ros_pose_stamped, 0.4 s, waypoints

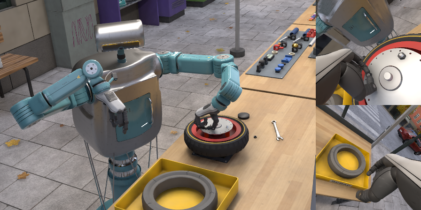R 448 -259 271, 0 0 -100, 100 -1 0, 32, tips 16 15 124, 15 79 126, 6 44 74. L 487 124 115, 0 -1 -100, 85 53 -1, 2, tips 18 -34 106, 18 -57 108, 7 -45 63. Base. Camera 1645 -962 1020, -72 53 -44, 62 78 -8
right_pose: {position: {x: 0.4480, y: -0.2591, z: 0.2708}, orientation: {x: 0.710, y: 0.704, z: 0.000, w: 0.000}}
right_gripper: {position: 0.0316}
right_thumb: {thumb_x: 0.0157, thumb_y: 0.0147, thumb_z: 0.1245}
right_index: {index_x: 0.0153, index_y: 0.0789, index_z: 0.1257}
right_middle: {middle_x: 0.0061, middle_y: 0.0436, middle_z: 0.0742}
left_pose: {position: {x: 0.4874, y: 0.1235, z: 0.1147}, orientation: {x: 0.486, y: 0.874, z: -0.006, w: 0.001}}
left_gripper: {position: 0.0022}
left_thumb: {thumb_x: 0.0178, thumb_y: -0.0339, thumb_z: 0.1060}
left_index: {index_x: 0.0185, index_y: -0.0575, index_z: 0.1076}
left_middle: {middle_x: 0.0068, middle_y: -0.0448, middle_z: 0.0631}
base: {forward: 0.0000, left: 0.0000, turn_left: 0.000}

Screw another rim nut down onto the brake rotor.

right_pose: {position: {x: 0.4477, y: -0.2592, z: 0.2712}, orientation: {x: 0.710, y: 0.704, z: 0.001, w: 0.000}}
right_gripper: {position: 0.0306}
right_thumb: {thumb_x: 0.0158, thumb_y: 0.0149, thumb_z: 0.1240}
right_middle: {middle_x: 0.0061, middle_y: 0.0436, middle_z: 0.0726}
left_pose: {position: {x: 0.4843, y: 0.1257, z: 0.1136}, orientation: {x: 0.814, y: 0.581, z: 0.001, w: 0.000}}
left_gripper: {position: 0.0000}
left_thumb: {thumb_x: 0.0184, thumb_y: -0.0366, thumb_z: 0.1051}
left_index: {index_x: 0.0185, index_y: -0.0538, index_z: 0.1060}
left_middle: {middle_x: 0.0068, middle_y: -0.0445, middle_z: 0.0637}
base: {forward: 0.0001, left: 0.0000, turn_left: 0.000}
